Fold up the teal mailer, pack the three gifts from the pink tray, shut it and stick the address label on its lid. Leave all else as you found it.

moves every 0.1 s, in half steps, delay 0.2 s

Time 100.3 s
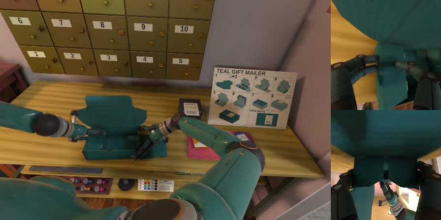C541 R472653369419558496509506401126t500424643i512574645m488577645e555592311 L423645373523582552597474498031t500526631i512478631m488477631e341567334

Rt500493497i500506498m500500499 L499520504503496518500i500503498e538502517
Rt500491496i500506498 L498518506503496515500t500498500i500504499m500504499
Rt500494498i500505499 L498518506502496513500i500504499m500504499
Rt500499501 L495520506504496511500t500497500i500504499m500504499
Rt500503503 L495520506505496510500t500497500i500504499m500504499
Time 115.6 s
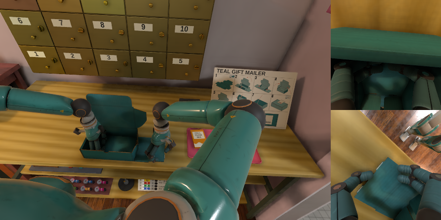C541 R500659356500598481425487435048t500465631i512531631m488531631e549567323 L434660367517599496502504600008t500513626i512486626m488487630e362571342

R493486502t500504499
R493484502t500505498
R492484501500496503500t500506497
R490480499505490510500t500506497
R487476500511482518500t500507497
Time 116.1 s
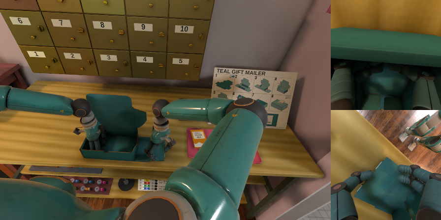C541 R499656356499598481425487435049t500464633i512531631m488531631e550566323 L434660367517599496502504600008t500513626i512486626m488487630e361571342

R483474498518474526500t500507496
R479472497521466531500t500508496
R477478496526458538500e542488457
R477486496529454540500
R475496495526458538500
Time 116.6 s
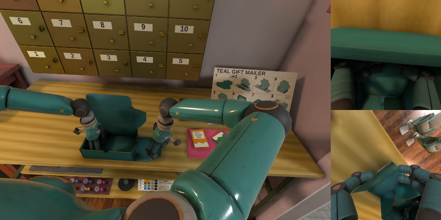C541 R497649356482598493443484419046t500468629i512531631m488531631e558562316 L434660368517599496502504600008t500513626i512486626m488487630e361571342

R474502496522464532500t500503501
R480514493516470519500t500501502
R485524487512476505500t500499502
R486528483513474500500
R489522482517472499500t500498501
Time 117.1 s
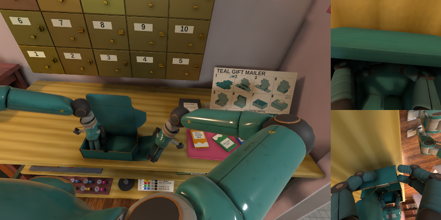C541 R491650354458591502477492403042t500472629i512531631m488531631e565564307 L434660368517599496502504600008t500513626i512486626m488487630e361571342

R491506489520472498500t500498501
R494490498518474497500t500498501
R497490500513484498500t500498501
hold
Rt500499500
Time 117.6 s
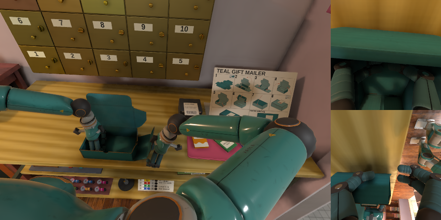C541 R489652351458591507500508400045t500469630i512531631m488531631e566566306 L434660368517599496502504600008t500513626i512486626m488487630e361571342

hold
R497500503500498500500
R495492503510488498500
R492482503520476496500
R488474505529462493500
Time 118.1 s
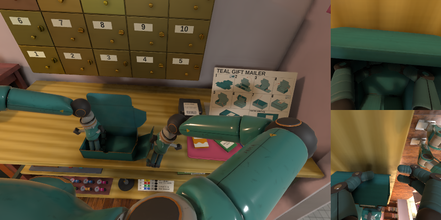C541 R489651351458591508502510400046t500467630i512531631m488531631e566565306 L434660368517599496502504600008t500513626i512486626m488487630e361571342

R484472513538452490500
R480474523542448488500t500500501e495482509
R475478532540446487500e487488518
R473484535540448484500
R470490538543450481500
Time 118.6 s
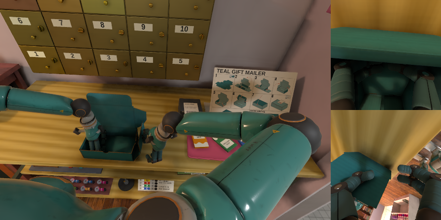C541 R485644355460589520542538417046t500468631i512531631m488531631e566562306 L434660368517599496502504600008t500513626i512486626m488487630e361571342

R467496538544450480500t500499500
R466500539545452478500
R466504539542456475500
R466508537540458471500e467512535
R467514535537462466500
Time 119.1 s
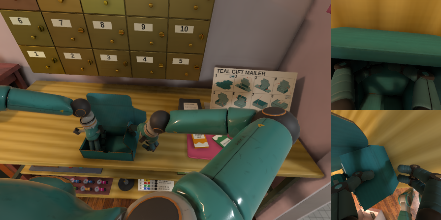C541 R476642365463585538580550466046t500467631i512531631m488531631e561564313 L434660368517599496502504600008t500513626i512486626m488487630e361571342

R471520531531468464500
R482524521518482473500
R491520511506494484500t500497502
R499514504501500493500
hold
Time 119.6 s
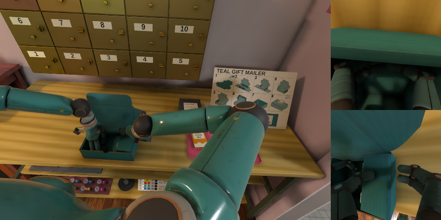C541 R469645372473582551595530503046t500468630i512531631m488531631e551568322 L434660368517599496502504600008t500513626i512486626m488487630e361571342

hold
hold
R500508500500504494500t500508499i500491500m500492500
R497510500500506487500t500512499i500488500m500488500
R496514502498506480500i500489500m500488500
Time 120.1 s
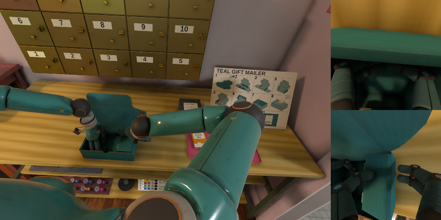C541 R469646372475582551596528503047t500466631i512531631m488531631e550568323 L434660368517599496502503600008t500513626i512486626m488487630e361571342

R495516503498508477500t500509499i500495500m500498500
R497518503501506480500t500500498i500499499m500499499
R499518504503504484500t500499498
R500520506503504487500t500500499i500496498m500495498
R502518507505506488500t500502500
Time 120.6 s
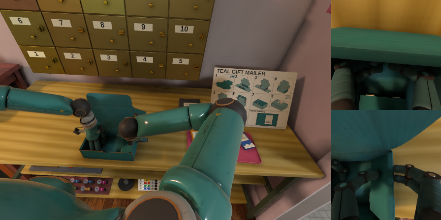C541 R469649373491584553599511498028t500477629i512521631m488522631e541570329 L434660368517599496502503600008t500513626i512486626m488487630e361571342

R503520508503504490500t500503500i500495499m500495499
R502522510505504491500t500504499i500495499
R502522510505502494500t500504499i500495499m500495499
R502522507504502495500t500504499i500495499
R501522508505502497500t500504500i500494499m500495499e487510502
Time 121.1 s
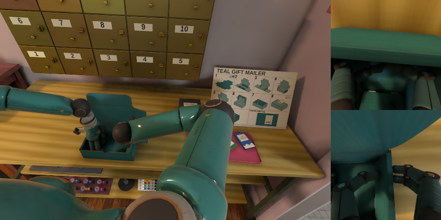C541 R469653374502582557600502495023t500478628i512519629m488519629e536573331 L434660368517599496502503600008t500513626i512486626m488487630e361571342

R499520507506500500500t500504500i500494499m500495499
R500518506506500500500t500505500m500494499
R502520507t500505499i500493498
Rt500506499m500493498
Rt500507498 Lt500501502
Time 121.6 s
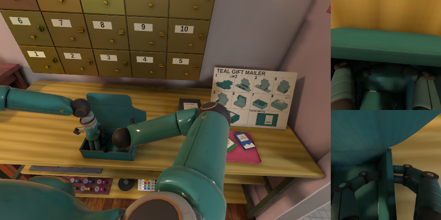C541 R470655376503578562600500495021t500480628i512518629m488518629e534576331 L434660367517599496502503600008t500513626i512487626m488487630e362571342

Rt500506498m500494498
Rt500505499i500494499m500494499
Rt500507498i500493498m500493498
R503516505500502497500t500509497i500491497m500491497
R503514505501502496500i500490497
R503512505501502493500t500510496i500490496m500490497
R506510505502504491500
R508508507503504490500t500511496i500489496
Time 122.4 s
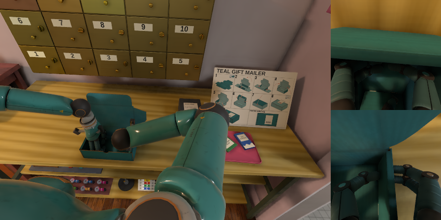C541 R470656376504578563600499494021t500480627i512518630m488518629e533576332 L434660367517599496502503600008t500513626i512487626m488487630e361571342

R506506505503504490500
R508504507502504491500t500511496i500488495m500490496
R508504507502504491500
R508504507t500512495i500488493m500489495
R506504505500502494500
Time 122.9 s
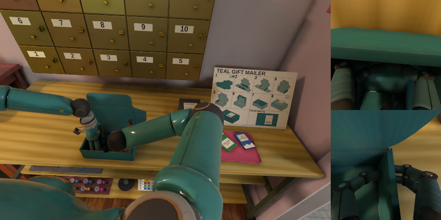C541 R470655376511575565599493492019t500480627i512517631m488516630e530577333 L434660368517599496502503600008t500513627i512486627m488487630e361571342

Rt500513494i500487492m500489494
Rt500514494i500485492m500487494
hold
Rt500512495i500486493m500488495
R496500502t500511496i500487494m500489496
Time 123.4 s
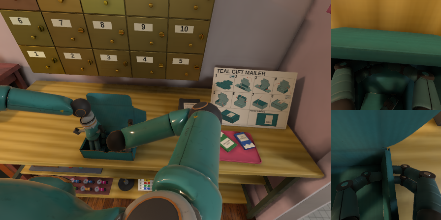C541 R472656376514575565599490490008t500487625i512512629m488511628e529577333 L434660368517599496502503600008t500513626i512486627m488487630e361571342

hold
R497502503502500501500t500507497i500490495m500491496
R497504503505498504500t500505498i500491496m500493497
R497508503507498504500t500503499i500493496m500494497
R496510502507498504500t500502500m500495498
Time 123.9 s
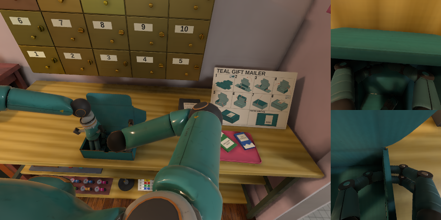C541 R472656376513574566599490491005t500488627i512510630m488510629e529577333 L434660368517599496502503600008t500513627i512486627m488487630e361571342

R496512502509498505500i500494497m500496499
R496514502509498505500t500501500i500495497
R496514502509498502500m500497499e490502505
R496514502508498499500i500496498e478490513
R494516500507498501500t500501500e473484516
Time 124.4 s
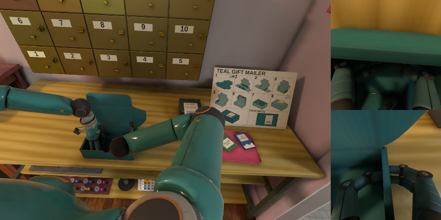C541 R472656377510569572600495492005t500488627i512510629m488510629e531580332 L434660368517599496502503600008t500513627i512486627m488487630e361571342

R496518502507500501500m500497499e471484515
Ri500497499e478496510
R497516500506498500500
hold
hold
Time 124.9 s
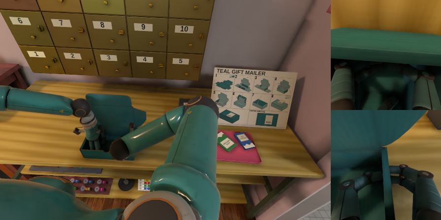C541 R472656377510567574600495491006t500488627i512511629m488511629e526574335 L434660368517599497502503600008t500513627i512487627m488487630e361571342

R496518499508498499500m500498500e476504506
R496522499511498499500t500500499i500497500e456488515
R494526498516498500500t500499500e435480521
R497528500518498500500i500497500e421482522
R500530500520498498500m500497499e430500514
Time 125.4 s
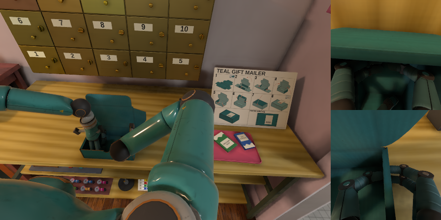C541 R471656377509565575600495492007t500488627i512511630m488512630e523570337 L434660368517599497502503600008t500513627i512487627m488487630e361571342

R502532501e449524507
R503532503518498497500i500495498e469538502
R504532501517498499500 L498518499
Rt500500501
Rm500494498
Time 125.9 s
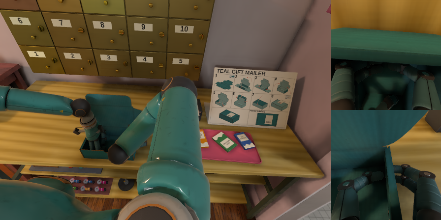C541 R470657377511562578599494490011t500487627i512515632m488515631e510562340 L434660368517598497502503600008t500513627i512487627m488487630e361571342

hold
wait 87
R504522501507490504500t500498502i500496500m500497500
R504518501503490505500t500487511i500506506m500506506
R506514502499490507500t500472516i500522512m500522513
R507508501493492508500t500465513i500529511m500529512
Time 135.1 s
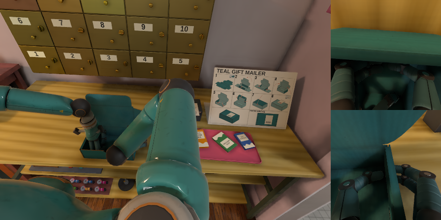C541 R470657377513561578599493489012t500487629i512516632m488515631e509563340 L434660368517599496502503600008t500513627i512487627m488487630e361571342

R509504502488494508500t500472507i500524507m500532511
R506506500485494508500t500478502i500518504m500531506
R504504498484496507500i500509502m500531503
R505498494481498507500t500499499m500530500
R506480481476498506500t500503500m500523499e519450493
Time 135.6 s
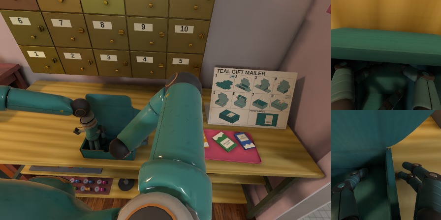C541 R470656377507569572600497493077t500448646i512546646m488538645e513558340 L434660368517599496502503600008t500513627i512487627m488487630e361571342

R500458469472498505500m500505500
R500448463470500504500t500502500m500489501
R502450464470504504500t500501500m500485501
R509456471468516512500m500488501
R517462477468530522500m500494500e539452473
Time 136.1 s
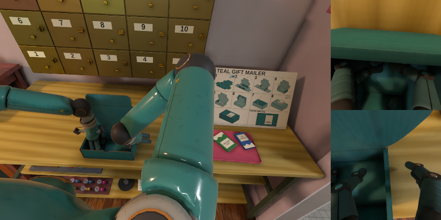C541 R471648370503583555600500494092t500448646i512550647m488563646e519543337 L434660368517599496502503600008t500513627i512486627m488487630e361571342

R521470484471542528500
R525478492473550532500
R526484494474554533500
R528482495475554532500
R526482494475552532500e557500467 Lt500502502i500498503
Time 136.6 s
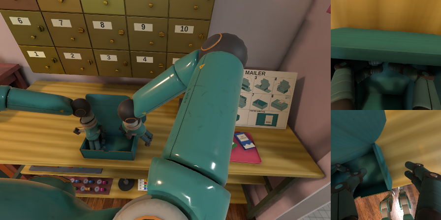C541 R475637364496595531592516463086t500448645i512550647m488551647e530532330 L434660368517599496502503600008t500513627i512486627m488487630e361571342

R526482494474552533500e557504464
R528482495474552533500e559510461
R529482493477552533500e556512459
R528484492475552532500
R526482494474552533500 Lt500501502i500499503
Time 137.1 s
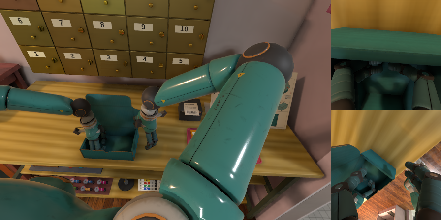C541 R482631362478596515554525420086t500448645i512550647m488551647e547533320 L434660368517599496502503600008t500513626i512486626m488487630e361571342

R528484501474554533500
R528484516477550530500
R521488552483534523500
R512494579491518513500
R495500564495508512500
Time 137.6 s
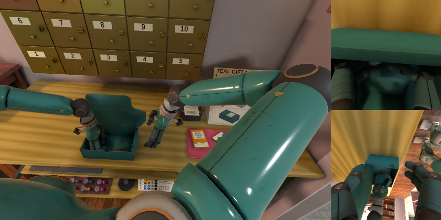C541 R489626361455589511502513401086t500448645i512550647m488551647e560537309 L434660368517599496502503600008t500512626i512486626m488487630e361571342

R484502534500502513500
R488502514
hold
hold
hold
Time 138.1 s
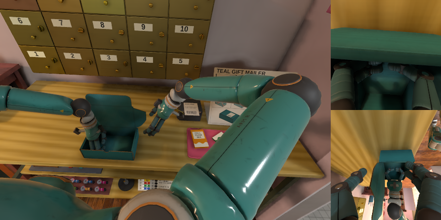C541 R488625374446584511492508401086t500448645i512550647m488551647e559544313 L434660368517599496502503600008t500512626i512486626m488487630e361571342

hold
hold
R500502503
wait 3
R490504502499500507500
R479506503500500513500
R472506499500498516500
R467504493501498517500
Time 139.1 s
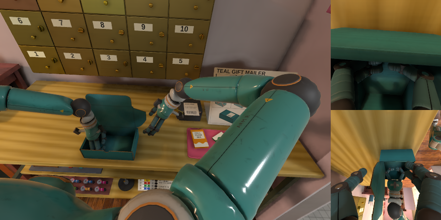C541 R487625374445583511492508401086t500448645i512550647m488551647e559544313 L434660368517599496502503600008t500512626i512486626m488487630e362571342

R477506478504500511500
R492506467505500504500
R495508459506502500500e514484480
R488510458508504499500e509476484
R474508459511504499500
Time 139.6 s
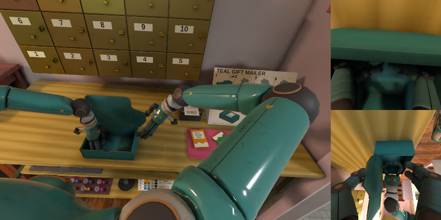C541 R481626370436576513492510401086t500447645i512550647m488551647e561548312 L434660368517599496502503600008t500512626i512486626m488487630e361571342

R461506466511504499500t500503500
R449506480511504499500t500504500
R441502495511502499500t500504500
R440500509510502501500t500504501
R445500521510502501500
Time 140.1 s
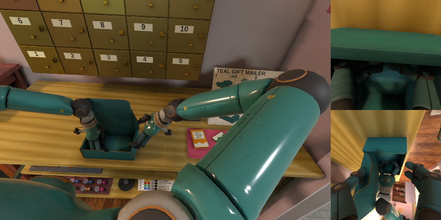C541 R474628361438575524487520403087t500446645i512550647m488551647e558539312 L434660368517599497502503600008t500512626i512486626m488487630e361571342

R454502535511502499500e400454546
R464504543511502499500e429486534
R473506538508502499500t500499500e462504523
R482506530
R492504519503500500500t500497500
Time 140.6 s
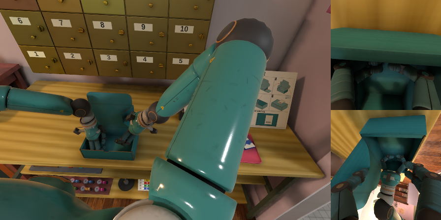C541 R461628367438571533484529406082t500451646i512550647m488551647e533524325 L434660368517599496502503600008t500512626i512486626m488487630e362571342

hold
Rt500496499
Rt500496499
R502502501t500502500i500496500m500496500
R508502491497500500500t500509494i500488493m500488493
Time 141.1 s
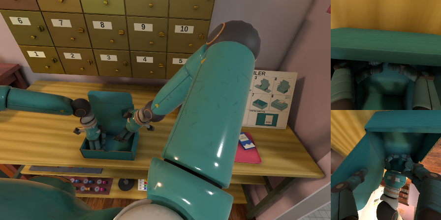C541 R458628370438571535484532407083t500450646i512550647m488551647e530526327 L434660368517599496502503600008t500512626i512486626m488487630e361571342

R514500478496498499500t500511492i500488492m500488492
R523500464493498499500t500508492i500487486m500486486
R529500457490496499500t500508490i500489489m500488489
R540498466489496501500t500510491i500489493m500489493
R551496480489496501500i500490497m500490497
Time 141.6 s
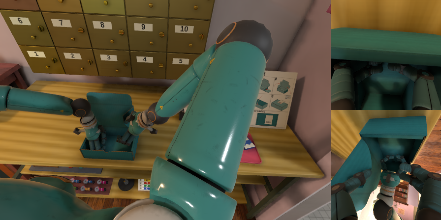C541 R462628364438572531485528405055t500462637i512534636m488534635e534525325 L434660368517599496502503600008t500512626i512486626m488487630e361571342

R553498487489496501500i500489499m500489499
R546498484492496501500t500503499i500488499m500488499 L498512496
R529498469t500504500i500495500m500495500 L498482496
R514500462t500507500i500495500m500495500 L498446496
R507498474t500509500i500499500m500500501 L500416494t500503502i500500502m500498501
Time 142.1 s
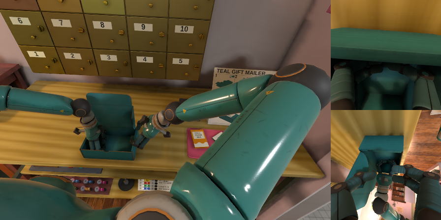C541 R475627358437574523488520403029t500472629i512518631m488518630e558538311 L434659368517599496502504600008t500513627i512486627m488487630e361571342

Rt500504498i500496498m500496498 L500414484
R498502499t500502500i500498500m500498500 L501432480500500500500t500502501
Rt500504501i500499500 L500454482
Rm500500501 L499478489
R500502500t500503499i500498499m500498499
